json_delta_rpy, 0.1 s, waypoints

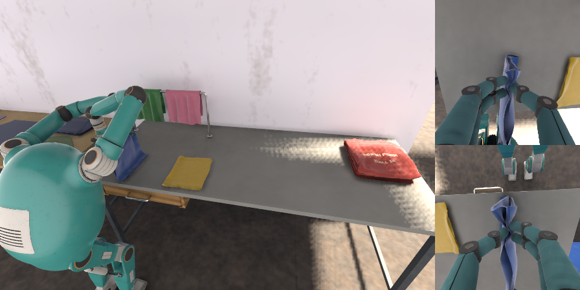R 333 -49 982, 0 -13 -99, -1 99 -13, 2, tips 0 -7 144, 12 11 145, -12 13 145. L 514 -45 982, 0 -13 -99, 1 -99 13, 1, tips 0 11 146, 12 -7 147, -12 -7 146. Base. Camera -526 -918 1683, 80 24 -55, 25 -97 -6

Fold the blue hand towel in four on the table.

{"right": {"position": {"x": -0.9, "y": 24.5, "z": -19.9}, "rotation": {"roll": -3.0, "pitch": 0.3, "yaw": 0.0}, "grip": 0.00, "thumb": {"thumb_x": 0.0, "thumb_y": 10.7, "thumb_z": -5.3}, "index": {"index_x": 0.0, "index_y": -7.6, "index_z": -2.9}, "middle": {"middle_x": 0.0, "middle_y": -7.2, "middle_z": -2.6}}, "left": {"position": {"x": -0.7, "y": 23.5, "z": -18.9}, "rotation": {"roll": -3.0, "pitch": -0.2, "yaw": 0.0}, "grip": 0.00, "thumb": {"thumb_x": 0.0, "thumb_y": -13.7, "thumb_z": -6.3}, "index": {"index_x": 0.0, "index_y": 11.0, "index_z": -4.6}, "middle": {"middle_x": 0.0, "middle_y": 8.4, "middle_z": -3.5}}, "base": {"forward": 0.0, "left": 0.4, "turn_left": 0.0}}
